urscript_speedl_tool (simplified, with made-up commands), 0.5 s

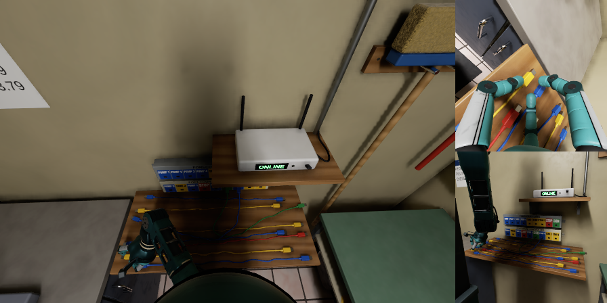R -366 803 222, -68 73 7, -32 -38 87, 30, tips 0 -24 153, 20 12 153, -20 12 152. Base. Camera 1733, 0 73 68, 100 0 0

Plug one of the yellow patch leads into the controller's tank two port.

speedl(in_tool([-0.002, -0.008, 0.036, -0.02, -0.01, -0.02]), a=5)
rq_move(210)
set_thumb([0.000, 0.008, 0.000])
set_index([-0.006, -0.003, 0.000])
set_middle([0.004, -0.002, 0.000])
set_base([0.000, 0.000, 0.000])
